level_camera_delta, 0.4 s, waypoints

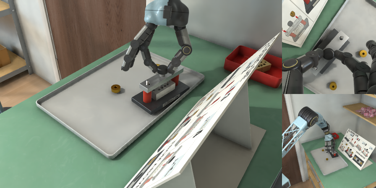R 59 431 657, -6 91 -41, -99 0 15, 21, tips 0 -24 175, 30 95 176, 0 20 177, -30 94 177. Camera 538, 0 63 78, 100 0 0

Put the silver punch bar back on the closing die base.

R500503500500500500502t500499500i500500500m500501500r500501500
